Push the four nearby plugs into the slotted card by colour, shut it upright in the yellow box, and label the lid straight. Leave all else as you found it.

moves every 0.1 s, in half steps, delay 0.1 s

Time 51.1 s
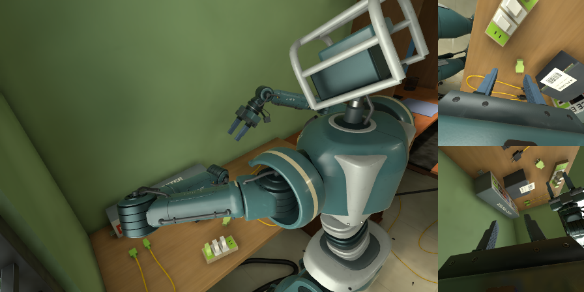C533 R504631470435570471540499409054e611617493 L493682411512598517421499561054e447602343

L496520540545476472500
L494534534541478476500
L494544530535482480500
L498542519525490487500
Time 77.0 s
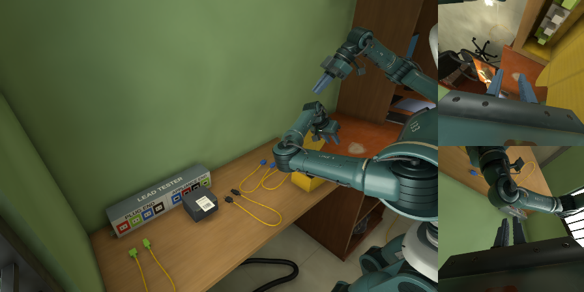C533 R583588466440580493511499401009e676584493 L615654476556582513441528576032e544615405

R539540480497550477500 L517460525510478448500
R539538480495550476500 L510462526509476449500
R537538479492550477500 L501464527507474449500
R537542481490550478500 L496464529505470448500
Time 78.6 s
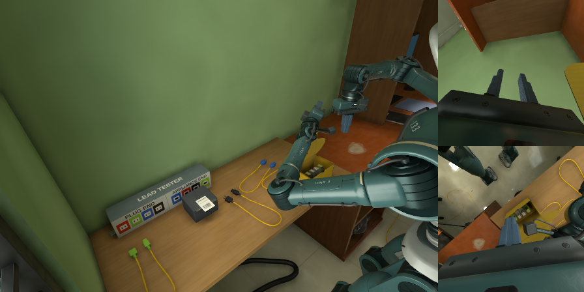C533 R612626453500600493401499489000e678583493 L599618500545483588477593529032e537631387

R514550508477550503500 L441500516476464465500
R510548511479550504500 L444506513473466467500
R508548512480548506500 L447508507471468466500
R507550514479548508500 L451514503467470466500
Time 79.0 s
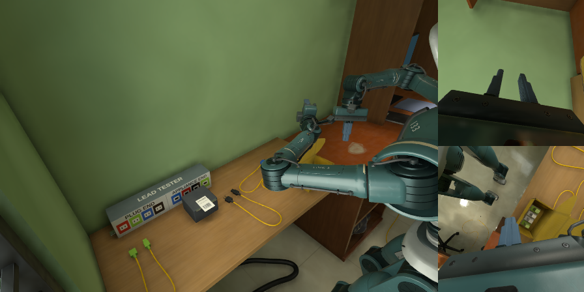C533 R615637455492597477404499528000e689593495 L586618503515491598498600509032e532616389

R505552518480548511500 L455520498464470467500
R504550521482548512500 L459522493462474466500
R502550525484548513500 L463526490460476467500
R501550527485548515500 L467528486457480468500
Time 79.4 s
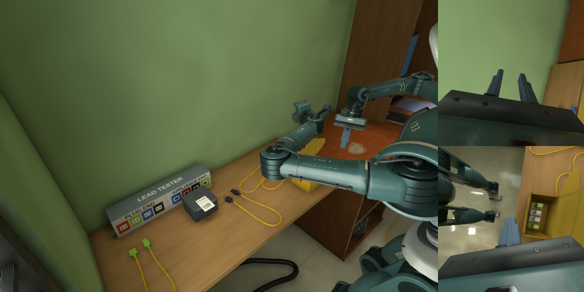C533 R616647458477592468418499557000e703601494 L577621503496512599521597489032e531607391

R501552529486546518500 L476532481454484469500
R500552530488548519500 L481532474453486469500
R499552532490548518500 L487530470450490470500
R498552534492546518500 L494526465449494471500
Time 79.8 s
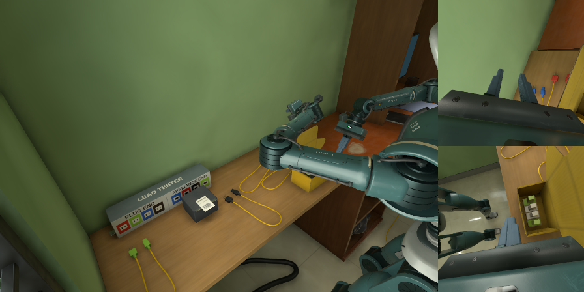C533 R616658464455584470444499583000e717608490 L570627499489545589545582464032e531598391

R498550534494544519500 L499524462451498472500
R497540523495532515500e527538479 L503516468462502477500
R492528509499516508500e516558479 L503508477474504484500
R491524507499512506500e509578469 L502506479479504489500
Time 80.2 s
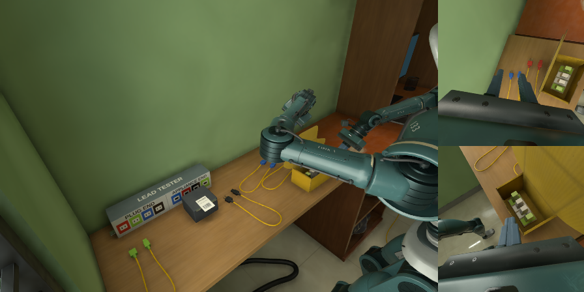C533 R615670471435574484476500597000e725615485 L569632491500576565562551440032e531592391

R492524508500512504500e511580464 L503506482481504489500
R496528509498512504500e508572462 L504506480479504489500
R491530505498510504500e500556470 L505506467468508484500
R488530502e494542480 L507504459462514481500
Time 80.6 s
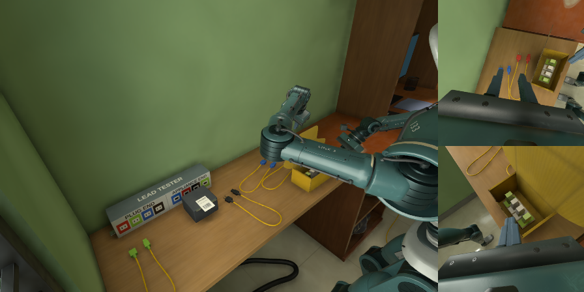C533 R614675473431572489484499599000e727631478 L570633487508584554564537433032e531592391

R491518500501502503500 L506500472475512487500
R496506498500502500500
L503500499498500499500
hold
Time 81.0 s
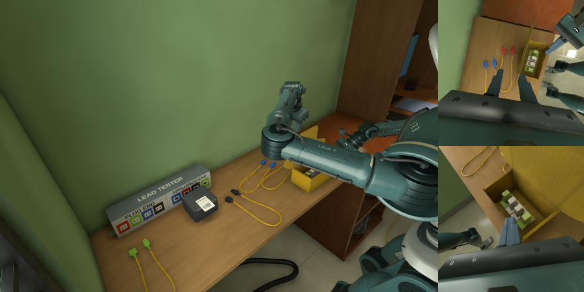C533 R612680474430571492488500599000e726637475 L571634480521592534561515422032e532592392

L501502498498500499500
L508510491487506494500
L518518484477510488500
L522520490481508489500
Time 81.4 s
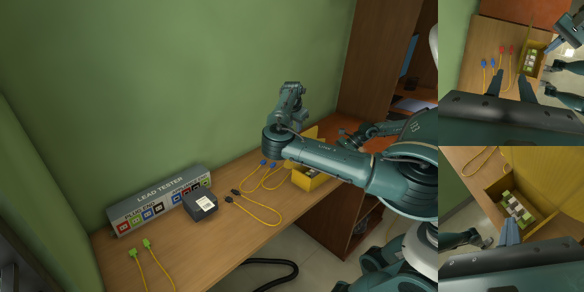C533 R612679473430571492488500599000e726637476 L572635479523593530560511421032e533592393

L520520500489504495500
L510512502
L504504500
L500500500
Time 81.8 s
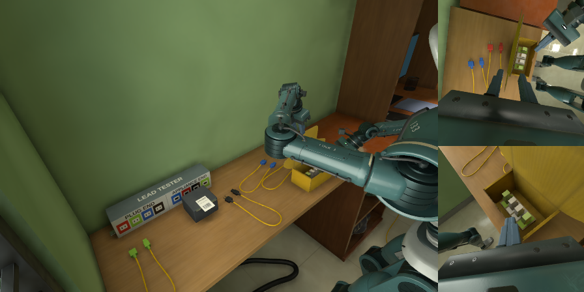C533 R612680473430571492488500599000e726637476 L576639478528594519557500418032e535594397

hold
L500504500500500500492
R499506502 L507526503498502499500e503508503
R499510502501498503500 L511550505e505518509
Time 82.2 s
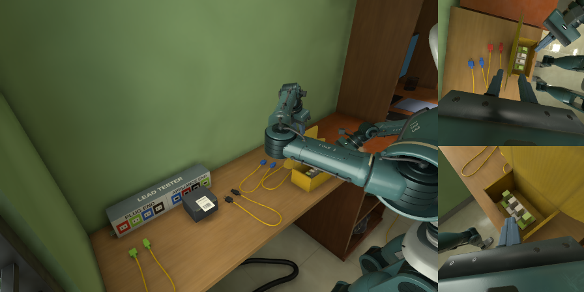C533 R612680473430571492488500599000e726637476 L576639478528594520557500418030e535594397

R499512502 L514556508498500499500e507522509
R501510503500498500500 L512546507
L508526506
R500502500
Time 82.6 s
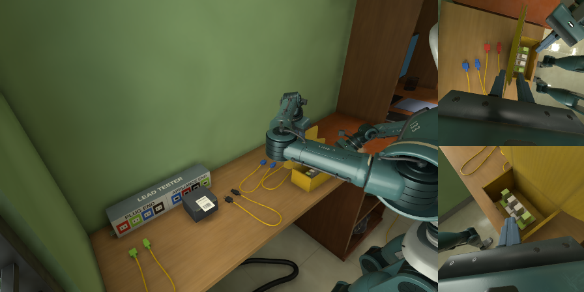C533 R612682474429570491487500599000e726637475 L578649480529594518557498418024e537598399

hold
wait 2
R501504498
R501508498
R500512500
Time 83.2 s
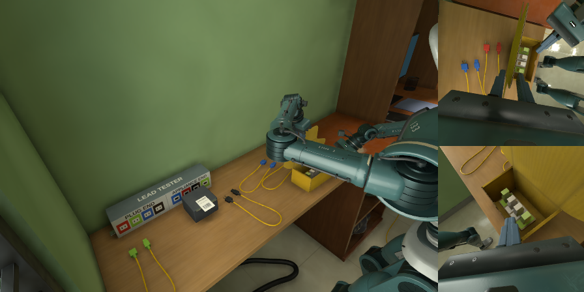C533 R612682474429570491487499599000e726637475 L579650480529594518557499418024e537599400

hold
R503512499
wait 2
L500500500500500500484
hold
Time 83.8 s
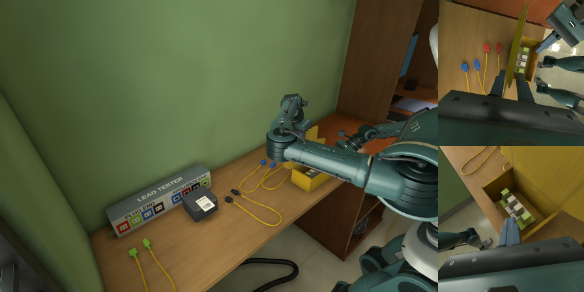C533 R611682474429570491487499599000e726638475 L579650480529594518557499418024e537599400

hold
hold
hold
hold
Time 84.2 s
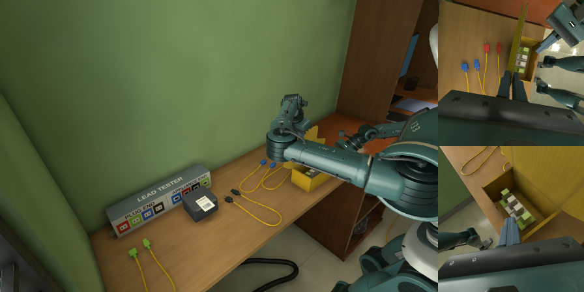C533 R611682474429570491487499599000e726638475 L579650480529594518557499418007e537599399

L501502498508500506500
L507502490526500516500
L510504482543500525500
L511506479552502531500e469482452
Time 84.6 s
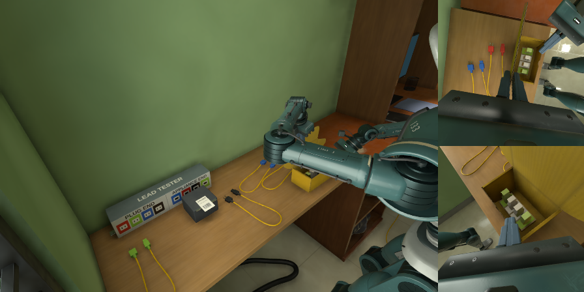C533 R612682474429570491487499599000e726638475 L580651478521593531556514419007e535598396

L515506476556502533500e473488456
L517508477554504530497e480510465
L516512479553504529500
R502514501 L513514480554504530500
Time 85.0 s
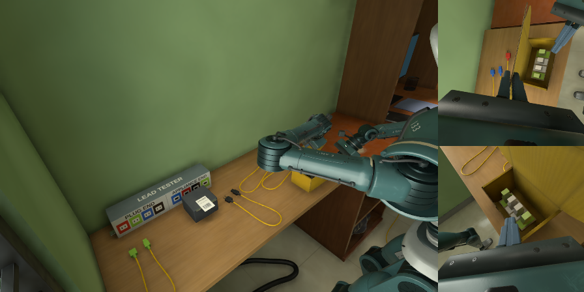C533 R612682474429570491487499599000e726637475 L583652473502576565546557432002e529597387

L512512483556506531506
R502512501 L508512486556506531500
L504516491556508533500e507578479
L502520494555508535500e511576479
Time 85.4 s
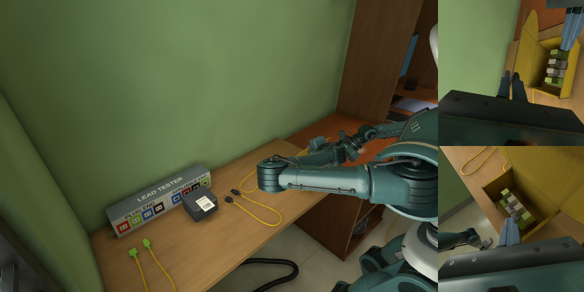C533 R611682474429569491487499599000e726638475 L586655469492542590527588461007e528613382

L500522496557508535500e515572480
L499522497556508537500
L498524499557508540500
L499524502555508539500e526548505
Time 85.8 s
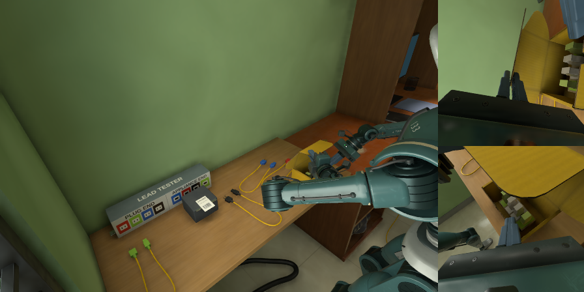C533 R611682474429570491487499599000e726638475 L587660468493499600499600501006e531628378

L499522502549508537500e527534518
L498518504543508532500
L498514504534506528500
L498510504526504520500
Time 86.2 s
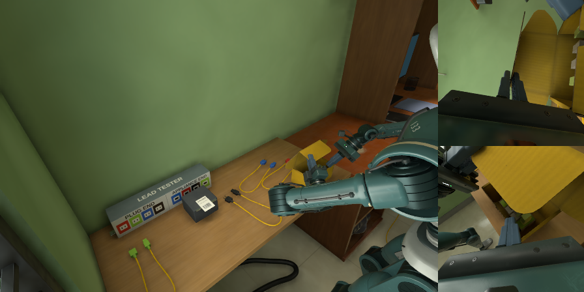C533 R611682474429570491487499599000e726638475 L587664468504464593476590536006e537637381

L496508505508502508500
L492504509484498491500
R501514498 L492486509465498474500e472468484
L496484505462500473500e470462485
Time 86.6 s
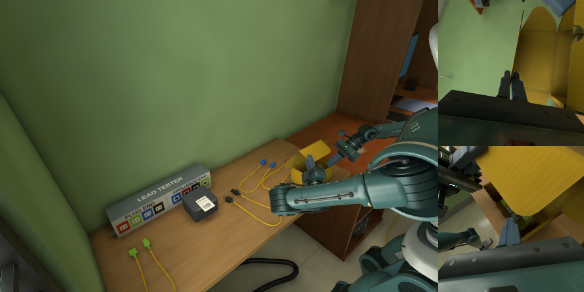C533 R611682474429570491487499599000e726638475 L586664469505467594477591534006e538638381

hold
R501512498
L499500502500500500500
hold
hold
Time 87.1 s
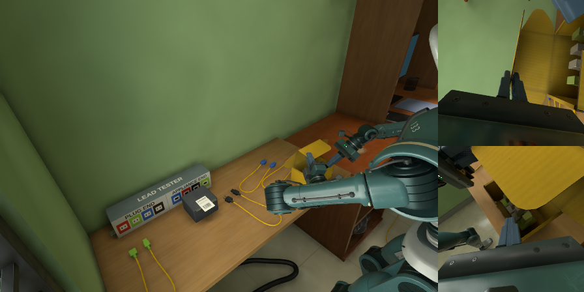C533 R612682474429570491487499599000e726638475 L586663469502479598486597521006e534633379

hold
L498496504487500490500
L498490506469502480512
L494482508454502469500e472444490
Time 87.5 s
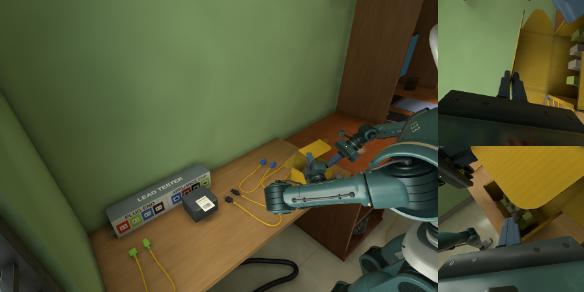C533 R612682474429570491487499599000e726638475 L586663469502480598486597520006e533632379

L493478510446500464524e469428495
L496478509451500468500e476428500
L497484507465502476500
L496492505481500488500
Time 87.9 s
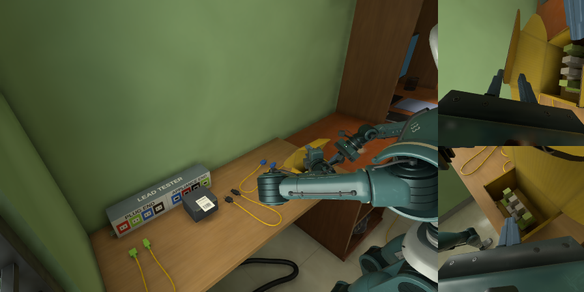C533 R612682474429570491487499599000e726638475 L585658471501514599509599486031e527618377

L497500501493500495500
L500502500
hold
L496502500
